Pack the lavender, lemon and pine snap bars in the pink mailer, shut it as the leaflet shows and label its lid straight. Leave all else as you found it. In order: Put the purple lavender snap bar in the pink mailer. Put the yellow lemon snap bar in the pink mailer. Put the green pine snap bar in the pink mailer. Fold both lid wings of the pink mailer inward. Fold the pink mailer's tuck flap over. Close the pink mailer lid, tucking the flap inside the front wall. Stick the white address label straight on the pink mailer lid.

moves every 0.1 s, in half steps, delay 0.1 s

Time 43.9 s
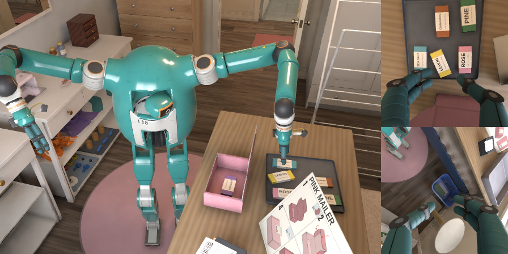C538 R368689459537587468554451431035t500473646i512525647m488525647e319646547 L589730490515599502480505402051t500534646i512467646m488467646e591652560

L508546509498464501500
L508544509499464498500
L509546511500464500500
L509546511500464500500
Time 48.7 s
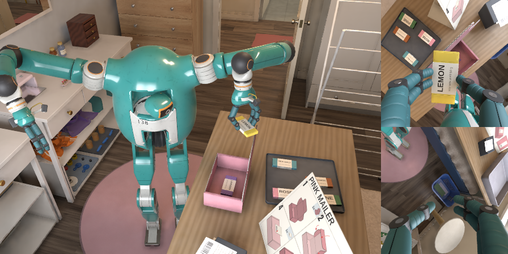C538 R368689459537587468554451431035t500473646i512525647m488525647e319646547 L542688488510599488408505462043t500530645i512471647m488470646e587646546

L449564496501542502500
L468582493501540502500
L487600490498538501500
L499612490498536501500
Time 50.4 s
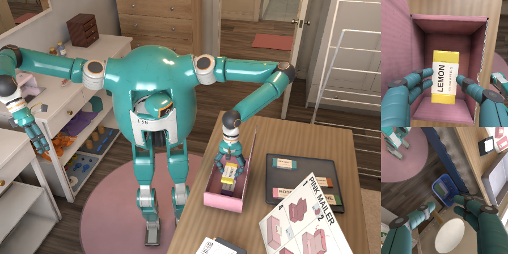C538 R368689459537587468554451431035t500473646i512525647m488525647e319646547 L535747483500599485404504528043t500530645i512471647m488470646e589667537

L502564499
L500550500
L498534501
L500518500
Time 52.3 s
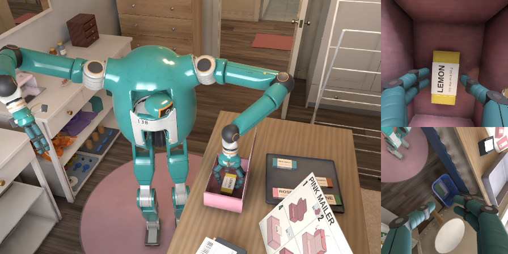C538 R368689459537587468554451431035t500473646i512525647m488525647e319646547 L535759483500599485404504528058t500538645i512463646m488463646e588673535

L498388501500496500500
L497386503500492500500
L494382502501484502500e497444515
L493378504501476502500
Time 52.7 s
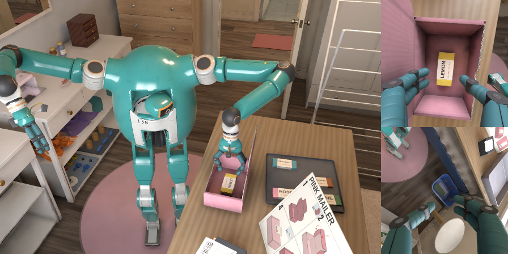C538 R368689459537587468554451431035t500473646i512525647m488525647e319646547 L535737483501599484403505525058t500538645i512463646m488463646e589663539

L491374505501472502500
L491376505501472502500
L497382503503470500500
L506390500502470499500
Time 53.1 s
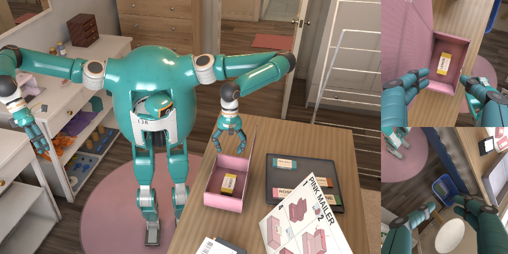C538 R368689459537587468554451431035t500473646i512525647m488525647e319646547 L533711484503599485400504506058t500538645i512463646m488463646e588653541

L523408496500468500500
L545426491500466500500
L570450483503462500500
L590470479503460500500
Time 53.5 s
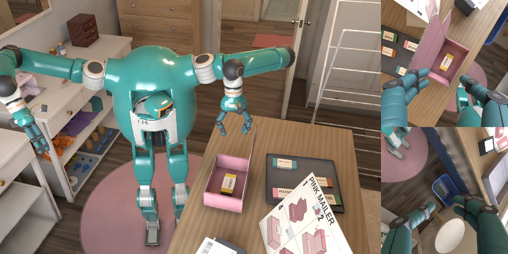C538 R368689459537587468554451431035t500473646i512525647m488525647e319646547 L540689483507599487403504478058t500538645i512463646m488463646e587647543

L607490475500458500500
L616502473499458498500
L613516473500458497500
L607528472500458497500
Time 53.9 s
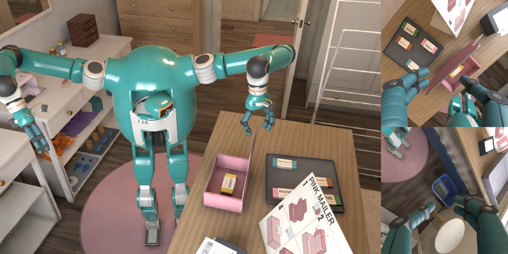C538 R368689459537587468554451431035t500473646i512525647m488525647e319646547 L560686478510599489412504452058t500538645i512463646m488463646e588648547

L601546474499460498500e504506507
L596562477500462500500
L588574478499464498500
L581590478499464498500
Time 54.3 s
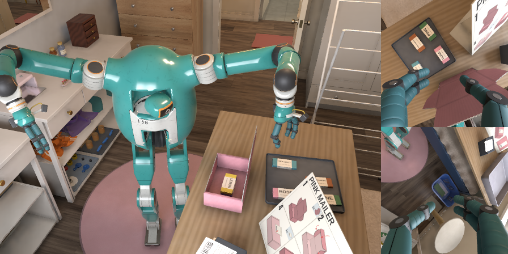C538 R368689459537587468554451431035t500473646i512525647m488525647e319646547 L582695473512599493431504428058t500538645i512463646m488463646e589650548

L580594480499464498500
L580596480499466498500
L578596481499466498500
L577596479499466498500
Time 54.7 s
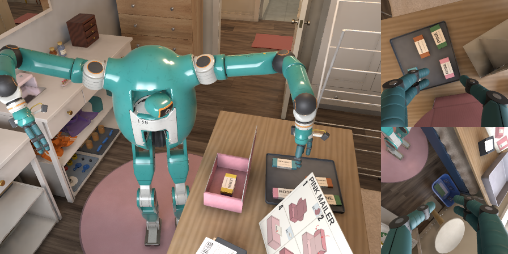C538 R368689459537587468554451431035t500473646i512525647m488525647e319646547 L600715468514599497452504412058t500538645i512463646m488463646e590656544

L577596479499464498500
L575594481500466500500e485548445
L570586483500470500500
L560574484499472498500
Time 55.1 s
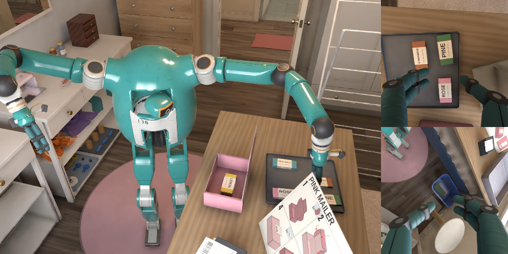C538 R368689459537587468554451431035t500473646i512525647m488525647e319646547 L617735465514599501477504403058t500538645i512463646m488463646e588666534

L547562487499478498500
L525534492499488498500
hold
hold
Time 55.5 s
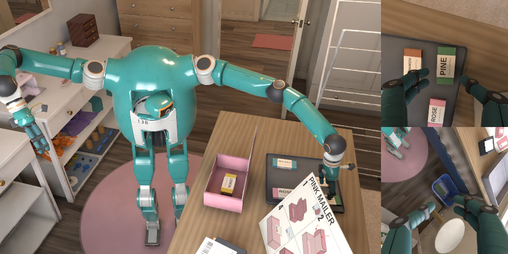C538 R368689459537587468554451431035t500473646i512525647m488525647e319646547 L628747462513599503493504400058t500538645i512463646m488463646e582676523

hold
hold
L503538497
L507570496500502500500
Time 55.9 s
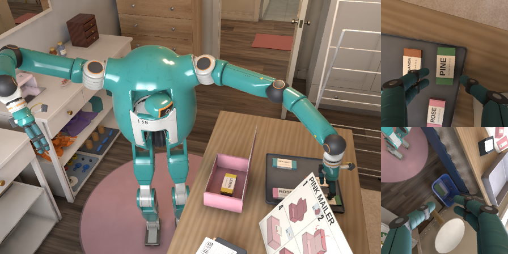C538 R368689459537587468554451431035t500473646i512525647m488525647e319646547 L628747462514599503493504400058t500538645i512463646m488463646e583676524

L503572497
L502548499
L500526500
hold
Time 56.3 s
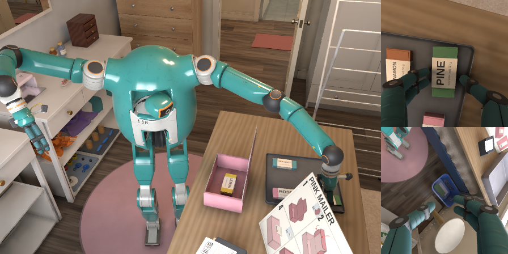C538 R368689459537587468554451431035t500473646i512525647m488525647e319646547 L629760461514599502492503400058t500538645i512463646m488463646e579685519

Lt500501501
hold
Lt500497501i500504500m500504500
Lt500488500i500512500m500512500
Lt500488500i500512500
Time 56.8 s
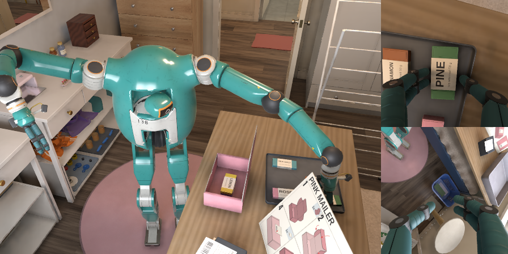C538 R368689459537587468554451431035t500473646i512525647m488525647e319646547 L629760461514599502492503400055t500537646i512465647m488464646e579685519

Lt500492500i500507500m500507500
Lt500494498i500503499
Lt500488496i500508497m500507498
L500498503t500483495i500512497m500511497
L498458501
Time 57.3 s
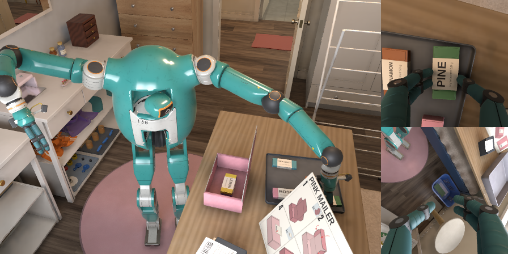C538 R368689459537587468554451431035t500473646i512525647m488525647e319646547 L628760461514599502492503400044t500531645i512471646m488471646e579685519

L496414501502502499500t500483496i500513497m500512497
L480394504500510500500
L458400509500518500500
L441404513500526500500
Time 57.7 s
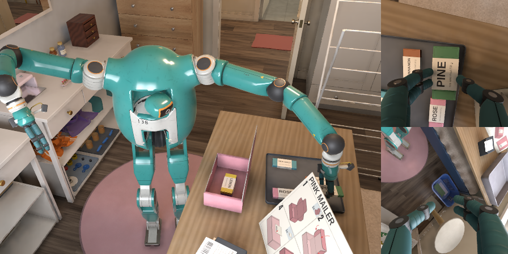C538 R368689459537587468554451431035t500473646i512525647m488525647e319646547 L624741462515599501485503401043t500530645i512471646m488471646e585671528

L428408517500532500500
L420410517501534502500
L419410519501536502500
L419408519501536502500
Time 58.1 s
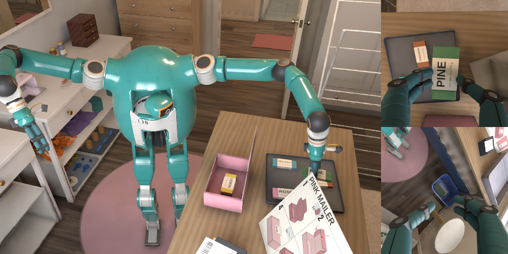C538 R368689459537587468554451431035t500473646i512525647m488525647e319646547 L609724466515599498464504407043t500530645i512471646m488471646e589661538

L420410517501534502500
L419408519501534502500
L419410519501536502500
L416416519500536503500
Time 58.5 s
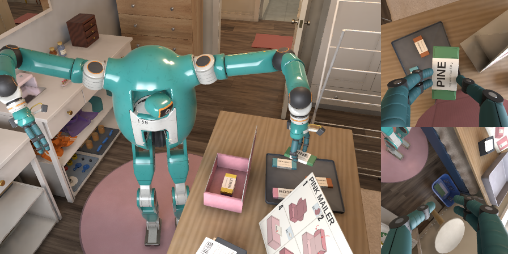C538 R368689459537587468554451431035t500473646i512525647m488525647e319646547 L592705470515599495442504419043t500530645i512471646m488471646e589653546

L412422520500536503500
L409436522501538502500
L402450523501540502500
L394468524501540502500
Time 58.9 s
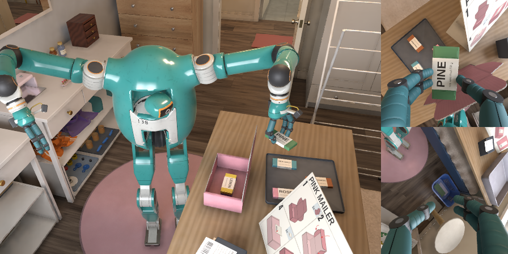C538 R368689459537587468554451431035t500473646i512525647m488525647e319646547 L570688476512599490419504441043t500530645i512471646m488471646e589649548

L389482526500540500500e493486485
L387494527500542500500
L389504526501542502500
L406520522501540502500
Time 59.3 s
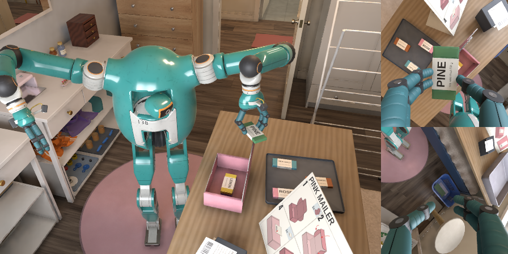C538 R368689459537587468554451431035t500473646i512525647m488525647e319646547 L546687482509599487405505468043t500530645i512471646m488471646e587647544

L423540518501538502500
L445564512501534502500
L465582508500532503500
L488600505500530503500
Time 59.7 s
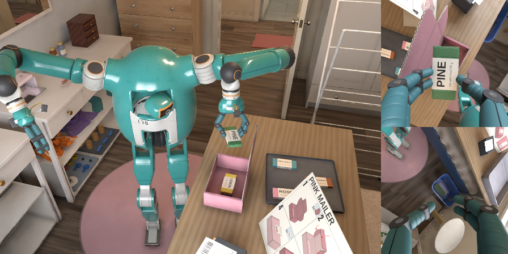C538 R368689459537587468554451431035t500473646i512525647m488525647e319646547 L534697485506599486400505492043t500530645i512471646m488471646e586649540

L501612502500528500500
L508620501500528500500e508528506
L510622499500528500500
L510622499499528498500
